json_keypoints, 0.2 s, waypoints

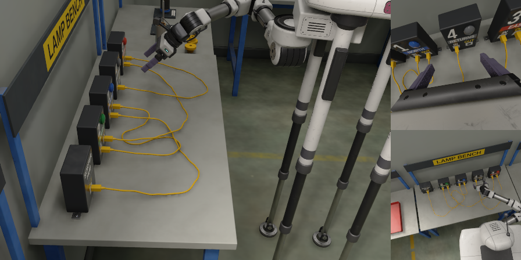R 744 -22 160, 71 11 -70, 15 -99 0, 110. Base. Camera 406 1341 899, 8 -80 -60, -99 -14 6
{"arm": {"points": [659.0, -35.2, 244.2, 734.0, 42.5, 160.7, 753.8, -85.9, 160.2]}, "base": [0.0, 0.0, 0.000]}

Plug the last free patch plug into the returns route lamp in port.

{"done": true}
